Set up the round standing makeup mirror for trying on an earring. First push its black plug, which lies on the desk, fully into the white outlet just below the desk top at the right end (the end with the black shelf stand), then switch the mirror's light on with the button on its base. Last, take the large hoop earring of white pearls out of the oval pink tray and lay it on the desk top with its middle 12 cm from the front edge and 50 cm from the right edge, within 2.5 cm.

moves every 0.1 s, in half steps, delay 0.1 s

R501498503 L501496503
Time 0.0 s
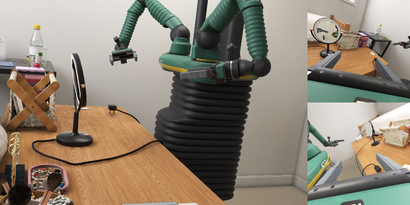C510 R465540724516517403404526489110e480455801 L532536596408523531531495595110e579453611

B501496505
B503484519
B507469536
B511457550
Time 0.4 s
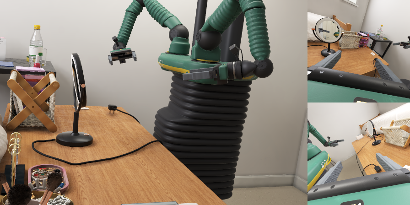C510 R463539722520518404404526485110e477455801 L535536597407522528527494596110e580452614

R494500518 L494490518 B513449560
L495492513 B513446564
B513449561
B511457553
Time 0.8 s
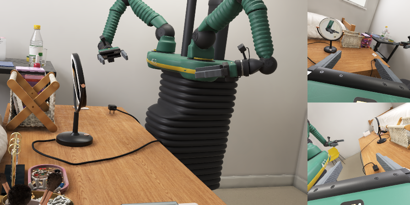C510 R452540727537517409409526468110e454455804 L545535617403523510509495599110e587452638

B508469539
B504484522
hold
hold
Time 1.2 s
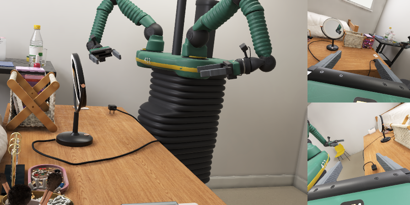C510 R445540726546517413413526459110e437455803 L549535626403523500499495600110e590453653

hold
hold
hold
hold
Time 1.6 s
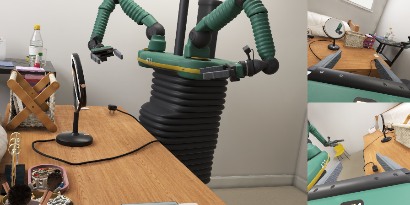C510 R447539724546518413412526459110e438455802 L551536624403522501499494600110e590453653

hold
hold
hold
hold
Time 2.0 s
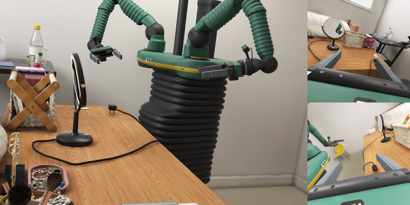C510 R447540725546517413412526459110e437455803 L550536625403523501499495600110e590453653

Re502506517
Re503516550
Re506528573
Re510534579
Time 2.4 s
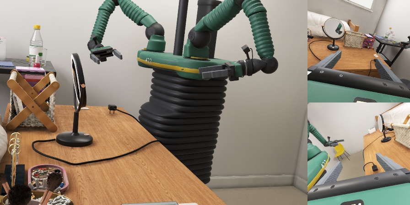C510 R447540725546518413412526459110e438456807 L550536624403523501500495600110e590453653

Re511542578
Re513546577
Re515552573
Re517556567
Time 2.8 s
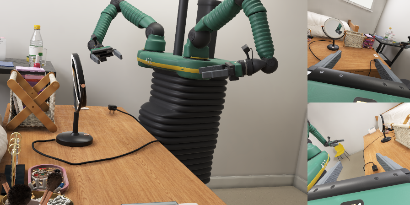C510 R447540725546517413412526459110e440465824 L550536624403523501500495600110e590453653

Re517560563
R504504498502498504460e511548541
R508518482513492514500e493510496
R514532469521486524500
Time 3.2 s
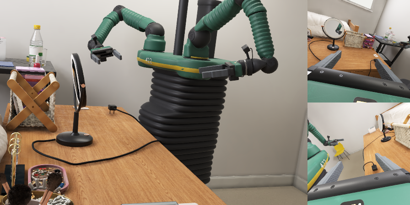C510 R447541724546520414412525458097e443476836 L550536625403523501500495600110e590453653

R517536463523484527500
R517538463523484527500
R517538463523484527500
R516536465523484527500
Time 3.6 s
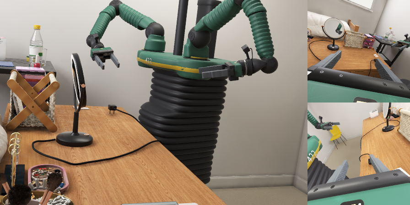C510 R450549716550543425414516452070e438469825 L550536624403523501499495600110e590453653

R515536467522486529500
R514536469522486529500
R514536469523484527500
R512534468523484527500
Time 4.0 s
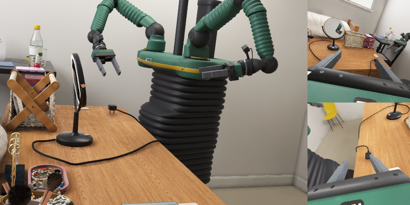C510 R453557709547564439418508444070e435460807 L550536624403523501499495600110e590453653

R512534468523486527500
R512534468523486527500
R512534468522484529500
R511534469522484529500
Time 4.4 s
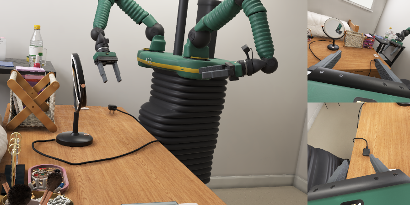C510 R455565701539581457423503436070e438451784 L550536624403523501499495600110e590453653

R509532468522484529500
R509530468523484527500
R509530468523484527500
R509530468524486530500
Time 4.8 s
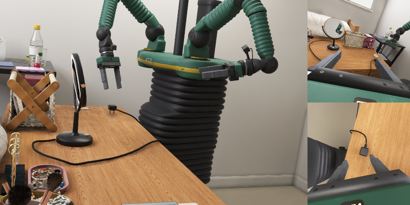C510 R457573694526593476432500427070e448447760 L550536624403523501499495600110e590453653

R509530468524484530500
R509530468522484529500
R509530468522484529500e571530416
R508524474517470526500e550532437
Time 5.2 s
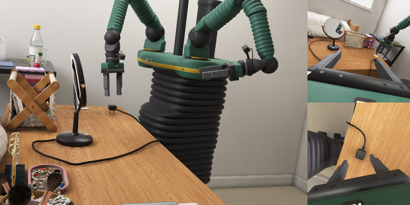C510 R459579686508599494440501420070e463449740 L550536624403523501499495600110e590452654

R504514489510434515500
R502504501504402505500
R500498504501388498500
R500498504499388497500
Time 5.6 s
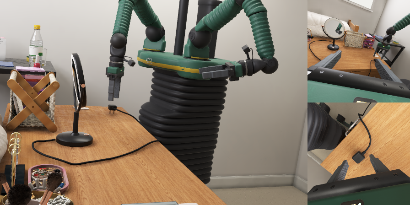C510 R459582683499600502489502401070e467454732 L550536624403523501500495600110e590452654

R500498504499388497500
R501498503501388498500e464516514
R501498503501388498500
R501496503501388498500
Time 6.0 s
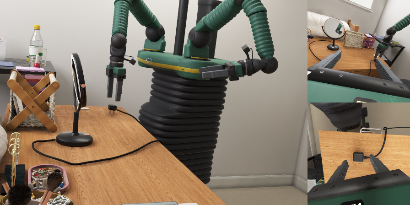C510 R459582683499600502565502424070e460456735 L550536624403523501500495600110e590452654

R501496503499388497500
R501498503501388498500
R501498503501388498500e465524512
R501498503501404498500
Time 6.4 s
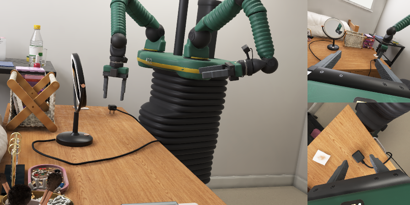C510 R459582684499600502600501496070e454459738 L550536624403523501500495600110e590452654

R499498502501446498500
hold
hold
hold
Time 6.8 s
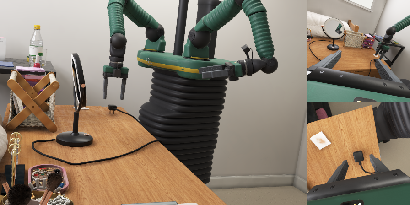C510 R459582683499600502595500530070e449462740 L550536624403523501500495600110e590452654

R501496503
hold
R500494507
hold
hold
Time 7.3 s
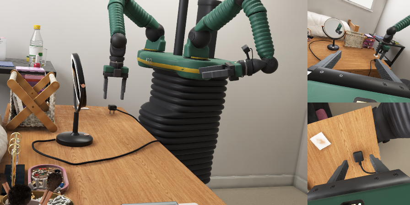C510 R459582684499600502595500530070e450462740 L550536624403523501500495600110e590452654

hold
R498516503490498497490
R497536505482498494486
R499542506484498495500
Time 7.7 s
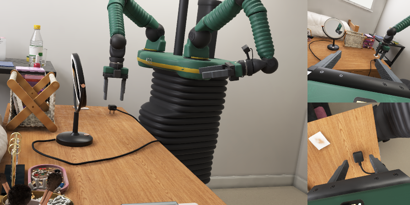C510 R459585684501600498595500531060e449462741 L550536624403523501500495600110e590452654

R502536504490498497500
R502528501
R500520500
R500514500
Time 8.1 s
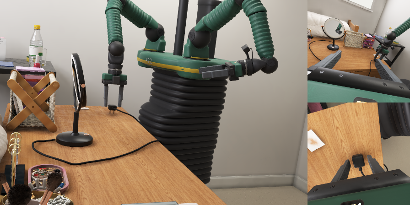C510 R459592684503600492595500532056e447465741 L550536624403523501499495600110e590452654

R502510501
hold
hold
hold
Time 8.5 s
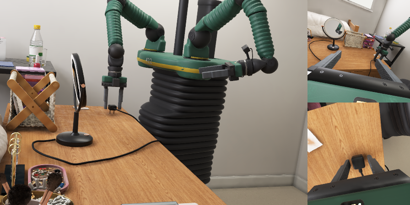C510 R459594684503600492595500531056e447467739 L550536624403523501500495600110e590452654

R501498503500500500460
R501498503500500500460
R501498503499500502460
R501496503499500502462
hold
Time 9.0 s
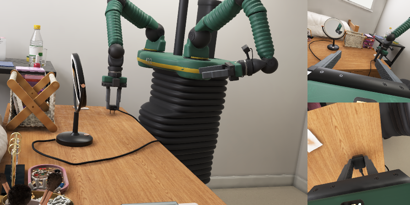C510 R459595684502600492595500531035e447466739 L550536624403523501500495600110e590452654

hold
R499482502
R499456502
R501438505503506499500
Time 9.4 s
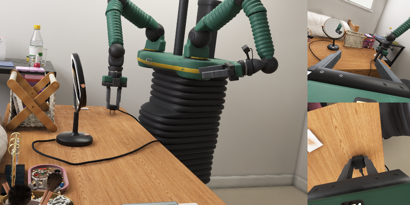C510 R459593684502600492595501531035e448465739 L550536624403523501500495600110e590452654

R503436511505516499500
R504448516507526500500
R502462520507530500500
R502472520510532499500
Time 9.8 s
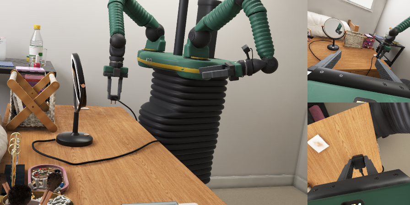C510 R459582686501600495598500521035e450457744 L550536624403523501500495600110e590452654

R503476523510534499500e505492503
R504476521510536499500
R502476520510534499500
R504476521510534499500
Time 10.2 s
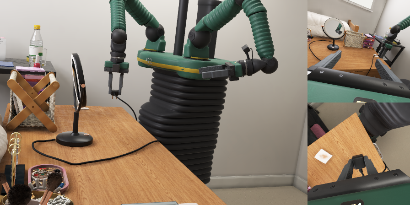C510 R460577690502600501600499497035e452454745 L550536624403523501500495600110e590452654

R504476521510534499500
R504474521510534499500
R504474521509534501500
R504480516509526501500
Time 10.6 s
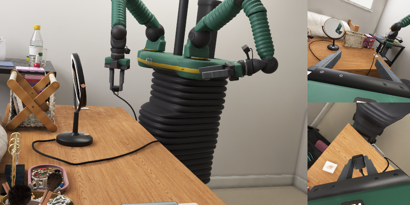C510 R461572693504600508596499472035e454451746 L550536624403523501500495600110e590452654

R504490509504514500500
hold
hold
hold
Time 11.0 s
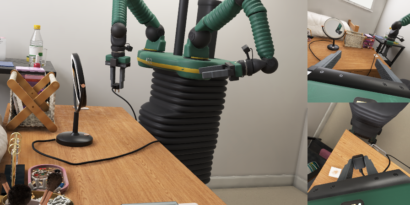C510 R461570695504599511592500460035e455450746 L550536624403523501500495600110e590452654

hold
R498496515502514497500
R497496526503530495500
R494496531504538493500
R494496531504538493500
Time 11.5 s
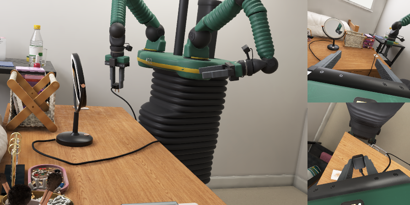C510 R461570697508599512587499451035e455449747 L550536624403523501500495600110e590452654

R496498530504536493500
R496498530504536493500
R497496529504538493500
R496496530504538493500
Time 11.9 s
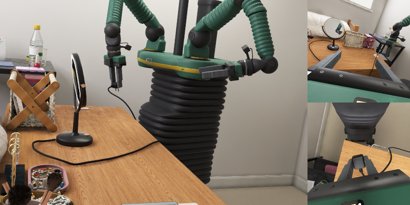C510 R460570703516598512571497429035e453448751 L550536624403523501500495600110e590452654

R496496530506538494500
R495496529506538494500e487498523
R496498528504536493500
R496498528504536493500
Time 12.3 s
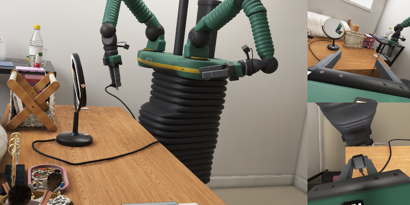C510 R459570709523597510548497412035e451447756 L550536624403523501500495600110e590452654

R496496530504538493500
R496496530504538493500
R495498529502536492500
R495500529502536492500
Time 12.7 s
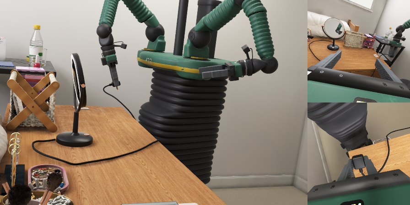C510 R458570715530595505523498403035e449445761 L550536624403523501500495600110e590453654

R496502530501536491500
R496502530501538491500
R495502532499538490500
R493504533499536490500
